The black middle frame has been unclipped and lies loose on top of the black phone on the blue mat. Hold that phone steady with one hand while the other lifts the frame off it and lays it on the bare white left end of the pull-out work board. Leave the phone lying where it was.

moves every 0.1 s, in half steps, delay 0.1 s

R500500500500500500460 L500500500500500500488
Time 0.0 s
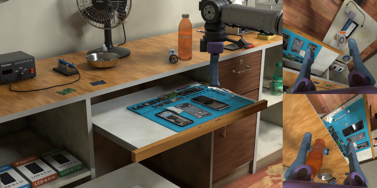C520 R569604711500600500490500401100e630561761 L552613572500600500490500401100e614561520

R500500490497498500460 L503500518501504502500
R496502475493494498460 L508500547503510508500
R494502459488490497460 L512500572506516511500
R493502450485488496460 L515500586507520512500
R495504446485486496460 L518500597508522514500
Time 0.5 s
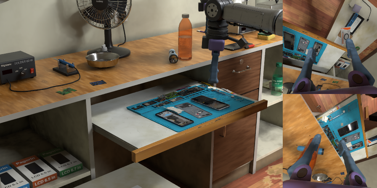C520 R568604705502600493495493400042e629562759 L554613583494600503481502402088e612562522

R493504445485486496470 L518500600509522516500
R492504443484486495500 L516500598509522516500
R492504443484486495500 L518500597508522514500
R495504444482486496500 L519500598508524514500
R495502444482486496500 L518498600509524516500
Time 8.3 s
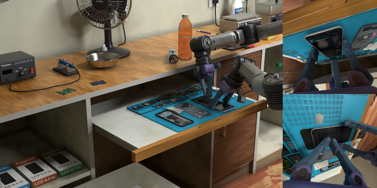C520 R563663668510594468539467414000e618613738 L572667656467585541422500437072e600616554

R470506540518488527500
R478508527518488527500
R488514517517488525500
R495516506515490524500
R498520501511494514500 L500500500
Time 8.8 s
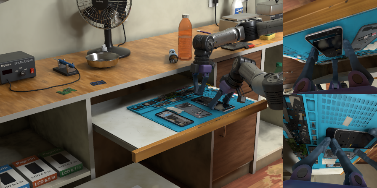C520 R555665678489598484554492416000e619610742 L572667656467585541422500437072e600616554

R500520500
R502512499
R502506499500500500500
hold
hold
L500492497
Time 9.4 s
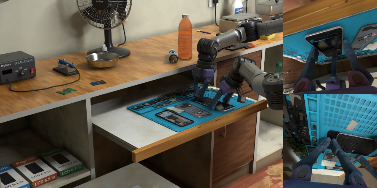C520 R555668678483598488557500418000e620611743 L572667656467585541422500437072e600616554

L504484495
L506474491
L509466488
L512462486
L512464486
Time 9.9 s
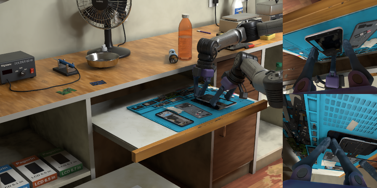C520 R555668678483598488557500418000e620611743 L574661654467585541422500437072e600613552

L506478491
hold
hold
hold
L477500482500496500500
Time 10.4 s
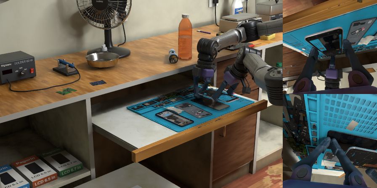C520 R555668678483598488557500418000e620611743 L575656652467585541422500437072e600611550

L451498462500492500500
L433498448500488500500
L421498442501486502500
L412498444500482500500
L409498446500476500500
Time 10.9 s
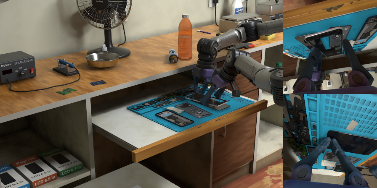C520 R555668678483598488557500418000e620611743 L559656640463585538429500430072e602609543

L409498449500474500500
L409500449500474500500
L410500450500474500500
L411498452498474501500
L410498450500474503500
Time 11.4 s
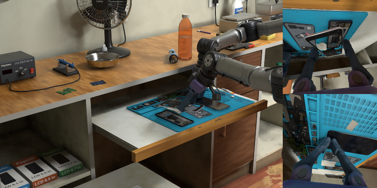C520 R555668678483598488557500418000e620611743 L534656626456585528448501415072e602607542

L410498450501472502500
L410500450500472500500
L410504450498474501500
L415522454498478501500
L426540458500480503500
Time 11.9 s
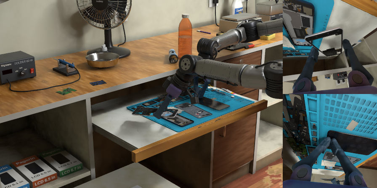C520 R555668678483598488557500418000e620611743 L509656612450585516471500404072e598605550

L443548468500486503500
L460546477500492500500
L474536485500494500500
L483524490
L492512496498498501500
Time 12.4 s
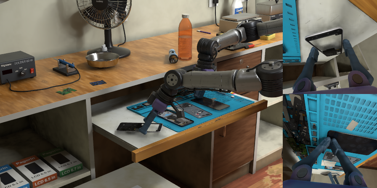C520 R555668678483598488557500418000e620611743 L497667604449585511480500402072e596609563

L497506500
hold
hold
L500500500500500500515
hold
hold
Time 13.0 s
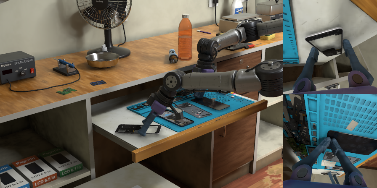C520 R555668678483598488557500418000e620611743 L496668604448585510481500402073e596609564

hold
R501502502 L500498500
R503488500 L503482500
R504470502500500500540 L509460498
R504446502500500500540 L519436496
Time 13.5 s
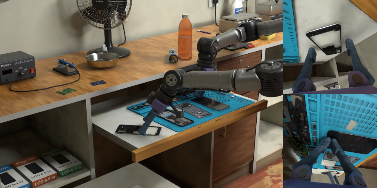C520 R555666679483598488557500418000e620611743 L497665604448585510481500402087e596608563

R505430504500500500540 L530424493e506476445
R509420506500500500540 L534426495
R510418507500500500540 L532438496
R508426507500500500534 L520466497
R506442505
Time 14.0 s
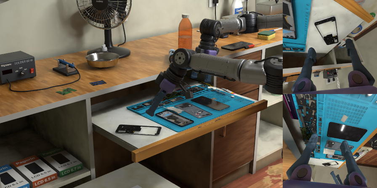C520 R557646680482598488557500418080e620602746 L504647603448585510481500402087e598602550

R504470502 L500502500
hold
R500500500
hold
hold
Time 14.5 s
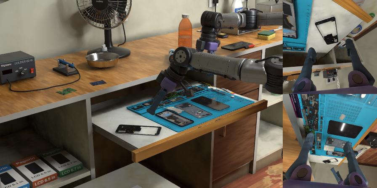C520 R558640681483598488557500418088e619599747 L505647603448585510481500402087e598601549

hold
hold
hold
hold
hold
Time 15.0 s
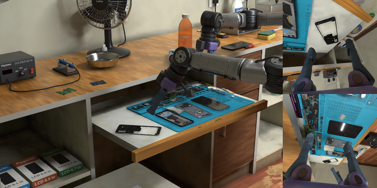C520 R558640681483598488557500418088e619599747 L505647603448585510481500402087e598601550

done
